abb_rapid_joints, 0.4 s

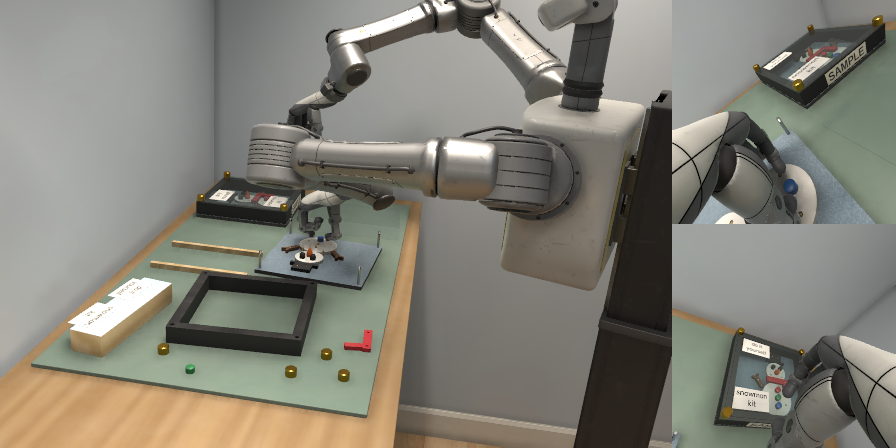R joints 116 58 -116 91 -94 48 -113, 699 -187 210, 0 0 -100, 99 -10 0, 14, tips 16 30 122, 18 72 124, 6 47 80, -11 44 71. L joints 83 28 -96 114 40 -80 122, 584 -79 37, 1 -12 -99, -100 -8 0, 14, tips 16 -29 122, 18 -72 124, 7 -47 80, -11 -44 71. Torso joints 651. Base. Camera -131 1250 635, 42 -84 -35, -88 -47 6
T_ROB_R: MoveAbsJ [115.9,57.6,-116.4,91.0,-93.5,48.2,-113.4], vmax, fine, tool0;
T_ROB_R: g_MoveTo 13.6;
T_ROB_R: Set_thumb [16.3,29.8,122.3];
T_ROB_R: Set_index [17.7,72.2,124.1];
T_ROB_R: Set_middle [6.4,47.0,79.5];
T_ROB_R: Set_ring [-10.6,43.6,71.0];
T_ROB_L: MoveAbsJ [83.4,27.7,-95.6,113.8,39.5,-80.2,121.8], vmax, fine, tool0;
T_ROB_L: g_MoveTo 14.3;
T_ROB_L: Set_thumb [16.1,-29.0,122.4];
T_ROB_L: Set_index [18.0,-71.9,124.0];
T_ROB_L: Set_middle [7.1,-47.1,79.7];
T_ROB_L: Set_ring [-10.7,-43.8,71.0];
Set_torso [650.8];
Set_base [0.0,0.0,0.0];

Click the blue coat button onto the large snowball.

T_ROB_R: g_MoveTo 13.4;
T_ROB_R: Set_thumb [16.5,30.6,121.8];
T_ROB_R: Set_index [17.6,71.9,124.0];
T_ROB_R: Set_middle [6.4,47.1,79.4];
T_ROB_R: Set_ring [-10.6,43.9,70.3];
T_ROB_L: MoveAbsJ [83.9,28.0,-95.1,114.5,40.2,-80.8,121.7], vmax, fine, tool0;
T_ROB_L: g_MoveTo 14.4;
T_ROB_L: Set_thumb [16.6,-29.0,122.4];
T_ROB_L: Set_index [17.6,-71.5,124.0];
T_ROB_L: Set_middle [7.1,-47.0,79.6];
T_ROB_L: Set_ring [-10.7,-43.7,71.1];
